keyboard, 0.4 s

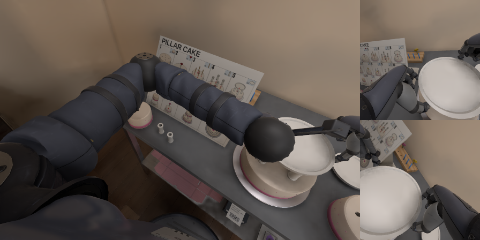R 412 403 219, 0 100 0, 10 0 100, 43, tips 12 7 124, 14 86 125, 6 44 71, -10 40 63, -21 39 57. L 243 405 232, 40 92 -3, -8 0 -100, 44, tips 12 -6 124, 13 -86 125, 6 -44 71, -10 -41 63, -21 -40 57. Base. Head 25 53. Camera 586, 0 80 60, 100 0 0

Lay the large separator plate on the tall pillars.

R> a1 f16 x4 L> f13 w2 x3
